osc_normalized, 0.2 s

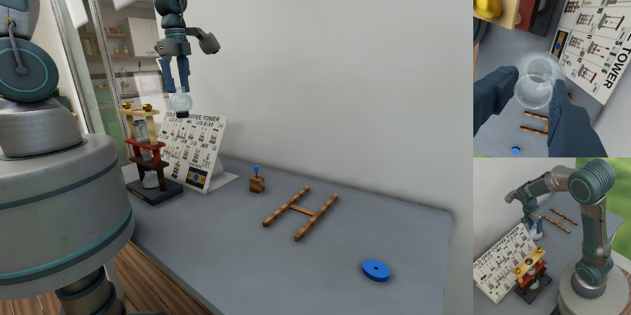R 415 -107 379, 0 -1 -100, 99 -16 1, 41. Base. Camera -195 -686 423, 79 51 -34, 52 -85 -7

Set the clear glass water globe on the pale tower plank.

[0.037, 0.257, 0.119, -0.004, -0.004, -0.001, 0.23, 0.000, 0.000, 0.000]
